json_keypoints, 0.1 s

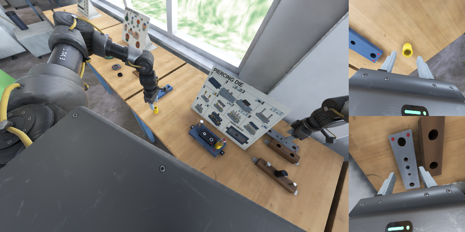R 635 -410 59, 0 0 -100, -95 32 0, 63. L 449 361 86, 0 0 -100, -98 -21 0, 54. Base. Camera 111 33 676, 46 25 -85, 48 -88 0
{"right": {"points": [635.1, -410.0, 178.8, 674.3, -423.3, 58.8, 595.8, -396.6, 58.8]}, "left": {"points": [448.6, 361.0, 206.1, 412.6, 353.4, 86.1, 484.7, 368.8, 86.1]}, "base": [0.0, 0.0, 0.000]}

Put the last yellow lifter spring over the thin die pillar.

{"right": {"points": [634.9, -410.1, 178.9, 674.2, -423.5, 58.9, 595.6, -396.7, 58.9]}, "left": {"points": [447.6, 361.1, 184.3, 411.6, 353.4, 64.2, 483.8, 368.8, 64.3]}}
